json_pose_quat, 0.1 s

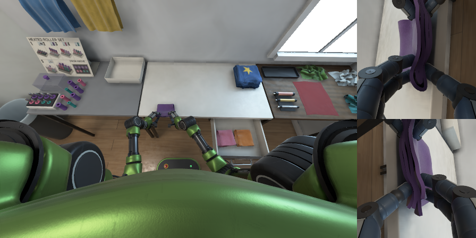R 489 60 824, 74 53 -42, 49 0 87, 7, tips 0 -12 146, 12 11 147, -12 13 148. L 489 153 822, 74 -53 -42, -50 0 -87, 6, tips 0 14 146, 12 -9 148, -12 -8 147. Base. Head 0 66. Camera 92 0 1640, 41 0 -91, 0 -100 0
{"right": {"position": [0.489, 0.060, 0.824], "rotation": [0.174, 0.488, 0.686, 0.510], "gripper": 0.007, "thumb": [0.000, -0.012, 0.146], "index": [0.012, 0.011, 0.147], "middle": [-0.012, 0.013, 0.148]}, "left": {"position": [0.489, 0.153, 0.822], "rotation": [0.172, -0.489, 0.686, -0.511], "gripper": 0.006, "thumb": [0.000, 0.014, 0.146], "index": [0.012, -0.009, 0.148], "middle": [-0.012, -0.008, 0.147]}, "base": [0.000, 0.000, 0.000], "head": [-0.001, 1.149]}

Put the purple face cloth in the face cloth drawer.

{"right": {"position": [0.486, 0.059, 0.841], "rotation": [0.165, 0.495, 0.689, 0.503], "gripper": 0.000, "thumb": [0.000, 0.006, 0.138], "index": [0.012, -0.003, 0.141], "middle": [-0.012, -0.002, 0.142]}, "left": {"position": [0.486, 0.153, 0.839], "rotation": [0.163, -0.496, 0.688, -0.504], "gripper": 0.000, "thumb": [0.000, -0.013, 0.131], "index": [0.012, 0.014, 0.136], "middle": [-0.012, 0.015, 0.136]}}
